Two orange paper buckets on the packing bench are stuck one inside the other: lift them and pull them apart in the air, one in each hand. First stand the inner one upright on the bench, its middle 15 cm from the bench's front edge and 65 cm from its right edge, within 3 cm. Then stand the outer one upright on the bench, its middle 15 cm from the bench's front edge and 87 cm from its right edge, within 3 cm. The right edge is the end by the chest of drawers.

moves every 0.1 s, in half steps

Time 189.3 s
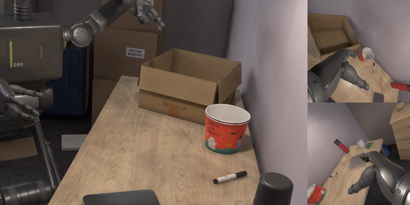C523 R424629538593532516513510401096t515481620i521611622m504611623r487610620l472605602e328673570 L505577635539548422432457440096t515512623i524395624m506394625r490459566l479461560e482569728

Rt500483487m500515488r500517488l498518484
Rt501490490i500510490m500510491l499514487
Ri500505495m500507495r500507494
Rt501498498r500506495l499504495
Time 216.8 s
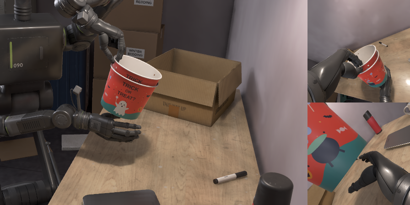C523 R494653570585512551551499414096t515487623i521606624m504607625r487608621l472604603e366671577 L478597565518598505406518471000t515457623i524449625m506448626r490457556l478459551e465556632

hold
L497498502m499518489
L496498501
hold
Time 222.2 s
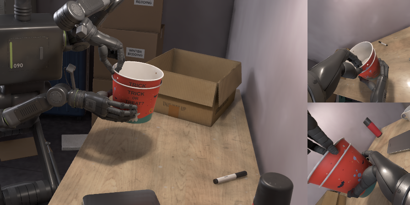C523 R490632569587504549549506413096t516478617i522617618m504617619r488615617l472608600e367667574 L479606565520598506407521471000t514458623i523449625m506449625r490457556l478459551e466557631

Rt497510503i498489504r500497501
R499500503t497510504m500493503
Rt496511504i498488505r500496501
hold
Rt496516505i499487505m500492502r501498501l500498501
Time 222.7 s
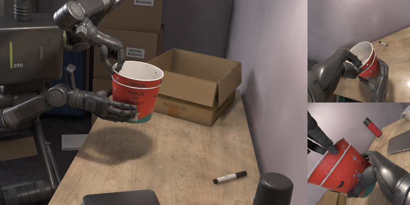C523 R490632569587504549549506413096t515477617i521616619m504615620r488613617l472607600e367667574 L479606565520598506407521471000t514459623i523449625m506449625r490457556l478459551e466557631

Rt496518505i499487505m500492502
hold
Rt496520506i499486505m500491502r500496502 L497494502i497515493m498519487
hold
Rt497521506i499485505r500495502
R499502503t497523506r501494502 Li498517491
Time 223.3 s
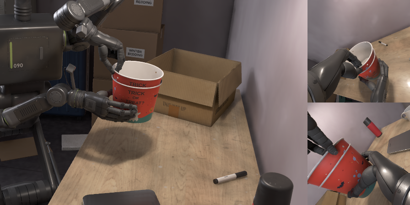C523 R490632569587504549549506413096t515477617i521615619m505614621r488612618l472606601e367667574 L479606565520598506406521472000t514458623i520449625m506449625r490457556l478459551e466557631

L496494501
Rt497525506i499485505m499491502r501494502
Rt496526506i499484505m499490502 Li496514494
Rt496527506i499483505r500493502 Li496513494
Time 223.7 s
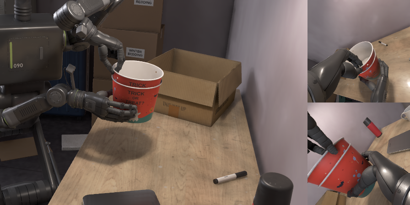C523 R489632569587504549549506413096t516478618i521615619m504614621r489612619l472606601e367668574 L479606565520598506407521471000t514459623i523449625m506449625r490457556l478459551e466557631

R501502504 L497492502i497514493
Rt496529506i499482505m500489502r500492503 Li498517491
R499504503 Li496513494
Rt495530507i499481506 L496492501i494510495
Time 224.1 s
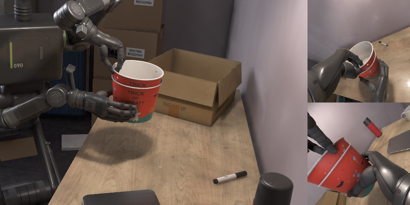C523 R489632569587504549549506413096t516478618i521615619m504614621r488611619l472606601e367668574 L479605565520598506407521471000t514459623i526449625m506450625r490457556l478459551e466557631

R501506502i499482506r500491503 Li495512495
L496490501t501473487i496514493
R501506504r500491503
R501506504 L497490502
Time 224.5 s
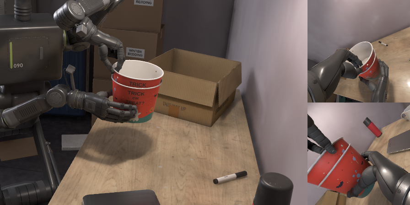C523 R489633569587504549549506413096t516477618i522613620m504612621r489610620l472606601e367668574 L479605565520598506407521471000t514459623i523449625m506450625r490457556l478459551e466557631

R501506504r500490503 L497490502
R501506502
R501508502 L496488501
Rt494531506m500491502r500490503
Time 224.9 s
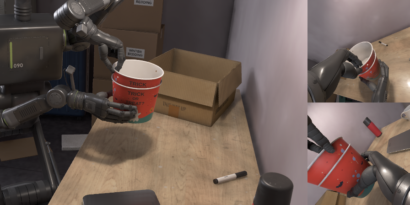C523 R489633569587504549549506413096t516477618i522613620m504612621r489609620l472606601e367668574 L479605565520598506406521472000t514459623i523449625m506450625r490457556l478459551e466557631

L496490501
hold
Rt493530506i499484505r500488503
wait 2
R499504503
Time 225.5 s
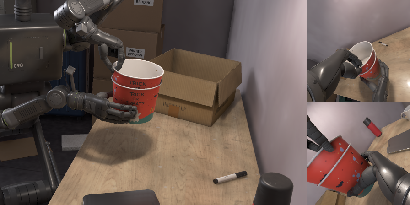C523 R489633569587504549549506413096t516479619i522613620m505612621r489610621l472606601e367668574 L479605565520598506406521472000t514459623i523449625m506450625r490457556l478459551e465557631

R499506503 L497490502
R499508503 L497488502
R501510504 L496486501t502473487i496515493
R499512503 L496486501
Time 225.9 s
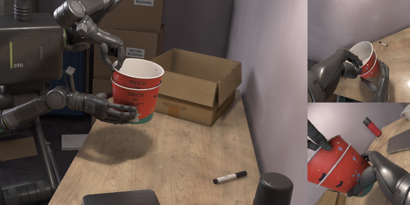C523 R489634569587504549549506413096t516479619i522613620m505612621r489609621l472606601e366668575 L479604565520598506406521472000t514459623i527450625m506450625r490457556l478459551e465557631

R499512503t493528505i499485504m500490502 L496486501i495513494
R499512503 L498486501t502472486i493509496
R502512503 L498486501i494511494
R501512502 L497484502i497516492
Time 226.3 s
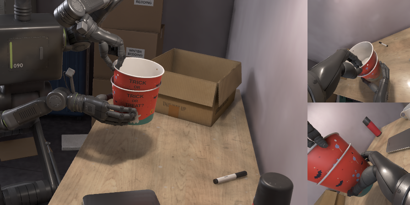C523 R489635569587504549549506413096t516480619i522613620m505612622r489609621l472606601e366669575 L479603565520598506406521472000t514459623i523449625m506450625r490457556l478459551e465557631

R501512502 L496484501
Li496514493
hold
R499506503
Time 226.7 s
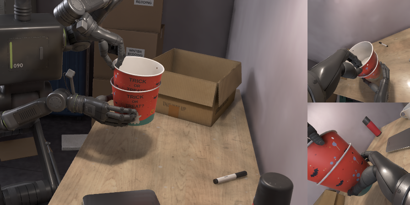C523 R489636569587504549549506413096t516481620i522613620m505612622r489609621l472606601e366669575 L479602565520598506406521472000t514459623i521449624m506450625r490457556l478459551e465556631

Li497516492
hold
R500504500
R500506500 L497490502500500500500i495512494
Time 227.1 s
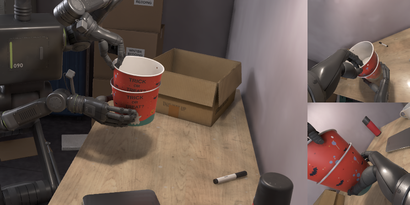C523 R489637569587504549549506413096t516481620i522613620m505612622r489609621l472606601e366670575 L479602565520598506407521471000t514460624i526450624m506450625r490457556l478459551e465556631

R500508500 L497490502501500497500i495510495
R499512503t494526504i498482506m499486503r501488503l500499501 L497488502i495511494
R499506503t503520503i500481506m499488503r499500500l500496503 L496492501501500497500t503471486i496513494
R498508501t506524501i500476502m500484501r499502499l500492505 L497494499502500496500
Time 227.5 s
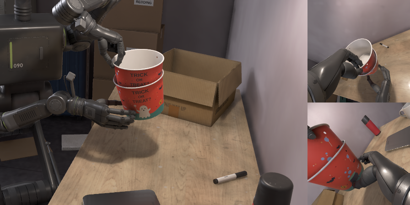C523 R489639569587504549549506413071t510509625i521594627m504596625r489598624l472604602e365670576 L479600565523597507407524472000t514460624i524450624m506450624r490457556l478459551e464556631

R498508501t506515501i500484500m500489500r499504499l501488506 L498494501502500496500
R498508501t504502500i500495498m500496499r499503499l501487506 L497494502501500497500
R499508503t502497499i500498499m500495500l501486504 L497492502501500497500
R498508504t501498499i500495500m500492501r500502499l500485502 L496492501501500497500
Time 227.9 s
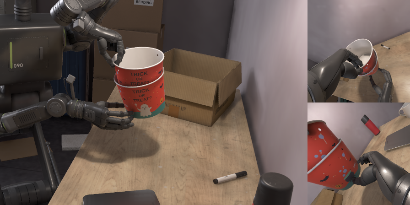C523 R489642569587504549549506413053t515516625i521582626m504586625r487602622l473587609e364671576 L479599565526596508408527472000t514461624i524450624m506451624r490457556l478459551e463556631

R498508504l500488500 L496494501501500497500
R498508501t500503499i500495499m500494500l500493499 L496494501501500497500
R499508503t500504499i500496499m500495499l500495500 L498494501501500497500
Rt500504499i500496499 Lt503470485m499517489
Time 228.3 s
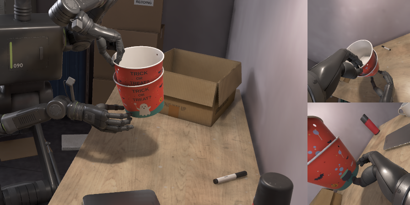C523 R489643569587504549549506413045t515517624i521576625m504578625r488603622l473577609e364672577 L479599565528596509409530472000t514461624i524450624m506451624r490457556l478459551e461555630

Rt500503500r500499500l500497500
Ri500498500
R498496501
hold
R498494501t500494501i500506501m500506501r500503499l499507500
Rt500477500i500523499m500525499r500511495l498525495
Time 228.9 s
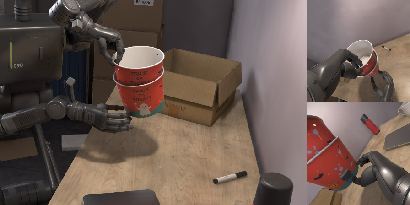C523 R489643569587504549549506413047t514516624i521578625m504579625r488603621l472578609e364672577 L479599565528595509409530472000t514460624i524451624m505451624r490457556l478459551e461555630

R498492501t502459494i500537494m500539494r500517492l496539486
R499492503t500462490i500538489m500538490l498534484
R499490503t499470486i500525490r500511494l501520487
R498490501t498486491i500513494l502508493
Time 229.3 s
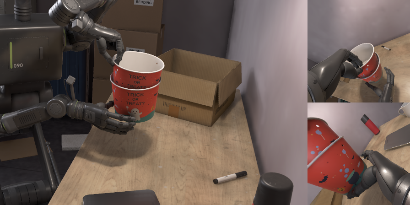C523 R489642569587504549549506413096t514472614i521619615m504621616r488620613l470616593e364671577 L479599565528596509408529472000t514460624i524450624m505451624r490457556l478459551e461555630

R498492501t500495496
R498492501t501501500
R498492501t501502502
R498492501
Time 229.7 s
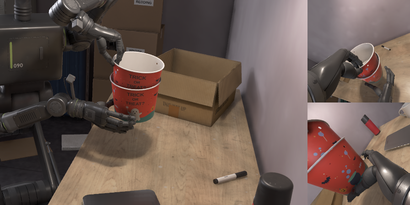C523 R489641569587504549549506413096t515471613i521622614m504622615r488622612l471618591e365671576 L479599565528596509408529472000t514460624i524450624m505451624r490457556l478459551e462556630

R498492501t500501501
R498490501
R499488503 L498496501498500501500
R499484503502500499500 L498496501498500504500
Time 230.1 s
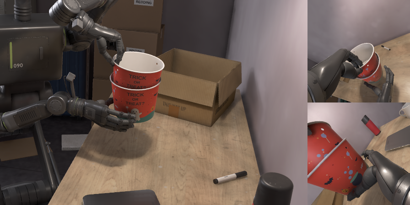C523 R489639569587504549549506413096t515472614i521622614m504622615r488622612l471618591e365670576 L479599565527596508408528472000t514460624i524450624m505451624r490457556l478459551e462556630

R499480503503500498500 L499496503499500506500
R498474504503500498500 L499498503498500508500t504470485i495513493m499516489
R498470504505500497500 L499498503497500507500
R499468503505500497500 L499498503497500507500
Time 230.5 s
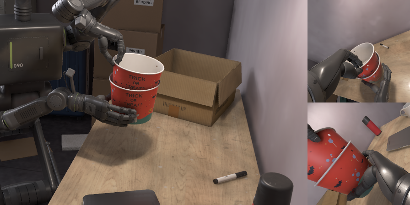C523 R489634570587501549549508413096t515472614i521622614m504622615r488622612l471618591e366670576 L479599565522597506407523472000t514460624i524450624m506451624r490457556l478459551e463556631

R499470503505500497500 L499496503499500506500
R497470502503498498500 L498496501499500506500
R497470502505498497500 L498496501497500507500
R498470501e505486489 L498498501498500508500
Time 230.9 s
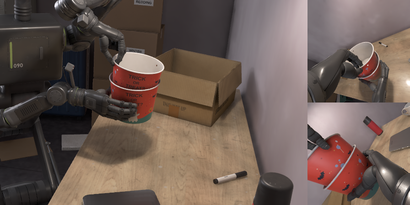C523 R489629570587498550550510414096t515472614i521622614m504622615r488622612l471618591e368668575 L479599565518598505406518472000t514460624i524450624m506451624r490457556l478459551e464556632

R499474503503500498500i501499500e503484486 L499498503498500508500
R499476503502500496500t501500500e501484483 L499498503497500507500
Re499490488
R499492503 L497498502499500503500
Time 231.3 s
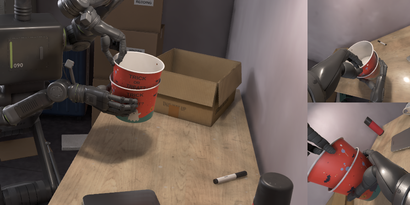C523 R490625570587496550550511414096t515472614i521622614m504622615r488622612l471618591e368666573 L479599565514599504405514471000t514460624i524450624m506451624r490457556l478459551e466556633

R497494502500500500500
Ri501498501 L498498501
R498496501
hold
Ri500499500m500496503r500496503l501498502
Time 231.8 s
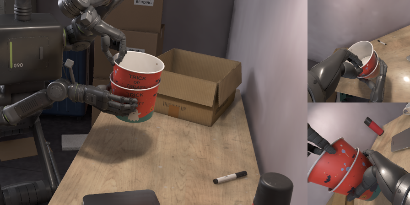C523 R490625570587496550550511414096t515472614i521622614m504622615r488622612l471618591e368665573 L479599565513599504405514471000t514460624i524450624m506451624r490457556l478459551e466556633

Rm500495504r500495504l501497503 Lt505469484m499515490
Rm500497502r500495504l501496503
Rt500509504i500496502m500499499l500497503
Rt501521509i499490505m500496500
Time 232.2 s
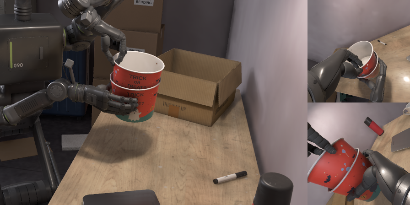C523 R490625570587496550550511414096t515472614i521621613m504621617r488618615l472614595e368665573 L479599565513599504405514471000t514460624i524450624m505451624r490457556l478459551e466556633

Rt502533511i499484507m500491501r500495502
Rt502532510i499483507m500490502r500494502
Rt502531509i499482507m500489503r500492503l500499501
Rt502529508r500492503
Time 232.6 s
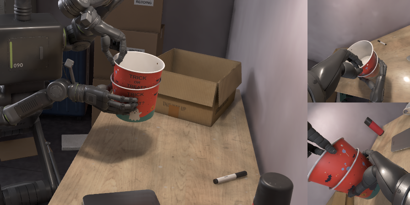C523 R489625570587496550550510414096t515479617i521620615m504619616r488617616l472614596e368665573 L479599565513599504405514471000t514460624i524450624m505450624r490457556l478459551e466556633

Ri499483506
Rt502526507
hold
hold
